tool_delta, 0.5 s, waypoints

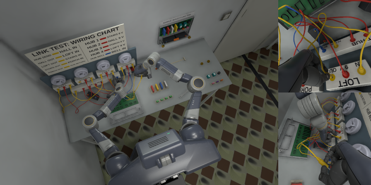R -13 1157 568, 17 99 -1, -98 17 7, 1, tips 18 34 106, 19 56 108, 6 45 63, -10 43 56, -22 42 51. L -240 1260 620, -45 6 89, -25 -97 -7, 0, tips 14 -39 125, 16 -56 126, 6 -44 67, -10 -41 60, -21 -40 54. Base. Camera 1474, -3 93 36, 100 3 0

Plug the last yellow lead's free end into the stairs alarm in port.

R500500500500500500499t500505497i501495497m500499501r500500500l501499501 L500501508500500500501t501491497i501509497m500500499r500499499l500500499 B500500500
